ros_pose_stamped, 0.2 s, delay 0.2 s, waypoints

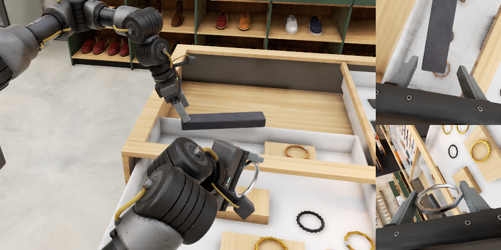R 657 159 300, 50 64 -59, -28 -52 -80, 75. L 459 566 181, 41 8 -91, 20 -98 0, 73. Camera 643 -382 788, -15 81 -56, 98 18 -1
right_pose: {position: {x: 0.6570, y: 0.1594, z: 0.2999}, orientation: {x: -0.856, y: 0.248, z: -0.168, w: 0.421}}
right_gripper: {position: 0.0753}
left_pose: {position: {x: 0.4591, y: 0.5657, z: 0.1810}, orientation: {x: -0.972, y: -0.100, z: -0.212, w: 0.020}}
left_gripper: {position: 0.0727}

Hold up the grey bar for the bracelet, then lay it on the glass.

right_pose: {position: {x: 0.6569, y: 0.1595, z: 0.2991}, orientation: {x: -0.857, y: 0.247, z: -0.168, w: 0.420}}
right_gripper: {position: 0.0654}
left_pose: {position: {x: 0.4854, y: 0.5771, z: 0.1692}, orientation: {x: -0.973, y: -0.083, z: -0.216, w: 0.018}}
left_gripper: {position: 0.0757}
